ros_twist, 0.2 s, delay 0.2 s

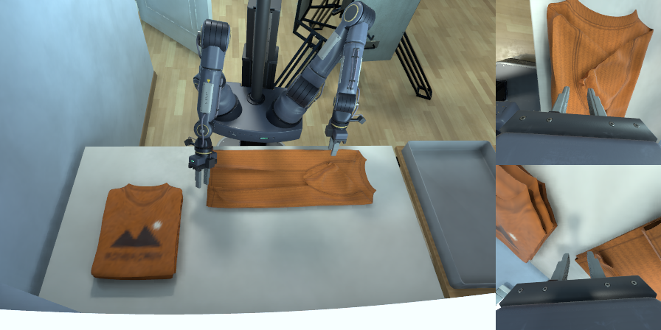R 492 -161 59, 57 0 -82, -71 51 -49, 34. L 278 347 83, 26 4 -97, 96 13 26, 34. Base. Camera 1083 45 1132, -55 -3 -84, -11 99 3

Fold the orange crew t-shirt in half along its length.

right_twist: {linear: {x: -0.151, y: -0.035, z: 0.002}, angular: {x: 0.38, y: 0.48, z: -1.04}}
right_gripper: {position: 0.034}
left_twist: {linear: {x: 0.001, y: -0.002, z: 0.001}, angular: {x: 0.00, y: 0.00, z: 0.00}}
left_gripper: {position: 0.034}
cmd_vel: {linear: {x: 0.000, y: 0.000}, angular: {z: 0.00}}
